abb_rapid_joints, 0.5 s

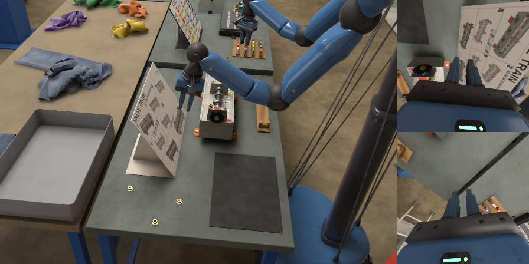R joints 15 27 86 0 -112 90, 572 -347 208, 1 0 -100, 97 -26 1, 19. L joints 15 25 97 0 -112 -90, 576 351 248, 17 5 -98, 95 26 18, 19. Torso joints 806. Base. Camera 89 1393 1057, 30 -72 -63, -91 -41 4
T_ROB_R: MoveAbsJ [15.1,27.3,85.7,0.1,-112.1,89.8], vmax, fine, tool0;
T_ROB_R: g_MoveTo 19.4;
T_ROB_L: MoveAbsJ [15.2,24.6,97.3,0.0,-111.6,-90.0], vmax, fine, tool0;
T_ROB_L: g_MoveTo 19.4;
Set_torso [805.9];
Set_base [0.0,0.0,0.0];

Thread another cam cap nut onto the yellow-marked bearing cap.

T_ROB_R: MoveAbsJ [15.6,27.3,85.4,0.3,-111.9,89.4], vmax, fine, tool0;
T_ROB_L: MoveAbsJ [14.7,24.5,97.8,-0.3,-111.9,-89.7], vmax, fine, tool0;
Set_base [26.8,115.9,-5.4];
